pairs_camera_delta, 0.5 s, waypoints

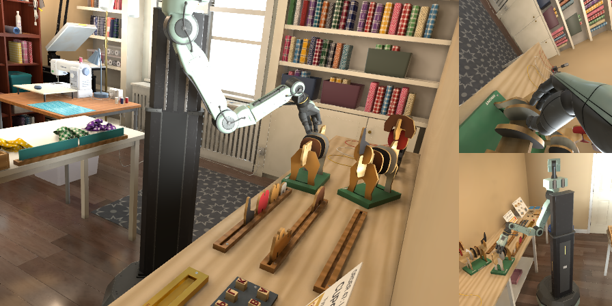R 389 -94 1732, 25 96 11, 51 -23 83, 25, tips 19 34 149, 31 78 150, 8 78 150, -13 49 77. Base. Camera 632, 11 -94 -31

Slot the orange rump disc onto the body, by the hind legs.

position x=-32 y=-30 z=-43 rotation rx=-1.3 ry=+8.8 rz=+3.1 grip=+1 thumb thumb_x=+0 thumb_y=-1 thumb_z=+0 index index_x=+0 index_y=+0 index_z=+0 middle middle_x=+0 middle_y=+1 middle_z=+0 ring ring_x=+0 ring_y=-1 ring_z=+2 | base forward=+0 left=+0 turn_left=+0.0
